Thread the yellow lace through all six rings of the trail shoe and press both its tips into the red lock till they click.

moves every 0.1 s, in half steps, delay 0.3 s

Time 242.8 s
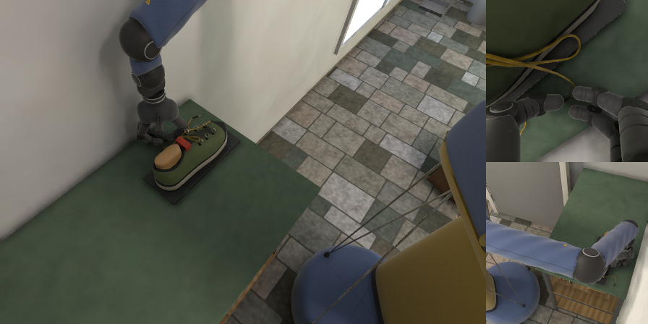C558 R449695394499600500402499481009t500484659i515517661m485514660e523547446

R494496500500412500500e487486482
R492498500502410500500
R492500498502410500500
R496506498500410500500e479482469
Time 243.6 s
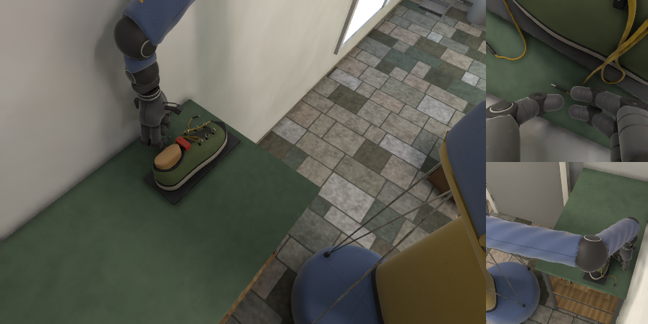C558 R447693394500600500486500401008t500484659i515514660m485514660e519538440

hold
hold
hold
hold
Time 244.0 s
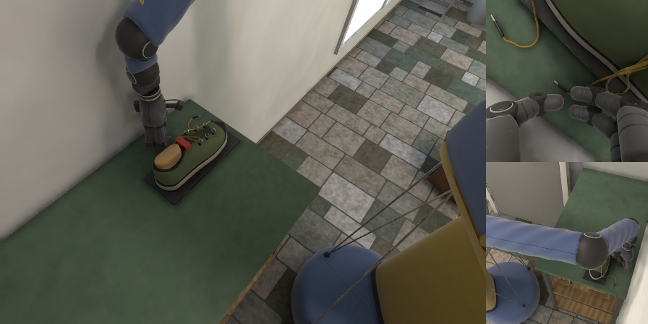C558 R447694394500600500501500400008t500484659i515514660m485514660e518536438

R500506500500494500500
R498514502500488500500e494526494
R498516500502488500500e498530502
R500514500502492502500e500532502
R502512498500496502500e502534502
R502512498
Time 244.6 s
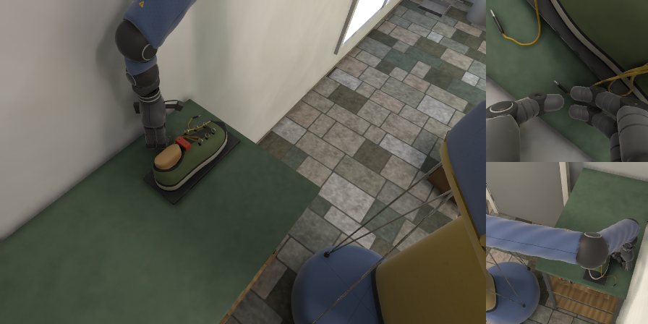C558 R446696394500600500506500400008t500484659i515514660m485514660e518538438

R502510498e502530504
R500506498e502532506
R502506498e498524502
Re496516498
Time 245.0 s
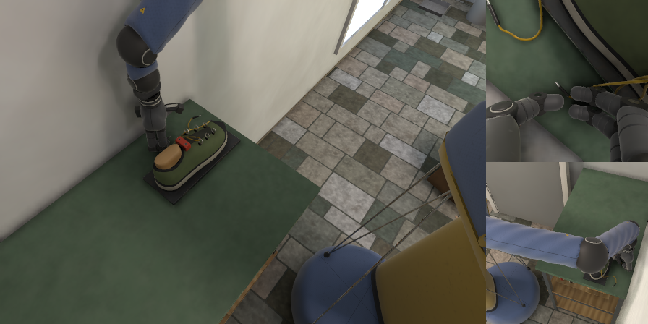C558 R446700395500600500510500400008t500484659i515514660m485514660e519543439

Rt500504500i500496500m500495500
Ri500496501
Rt500504501i500496501
Rt500503501i500496501m500496501
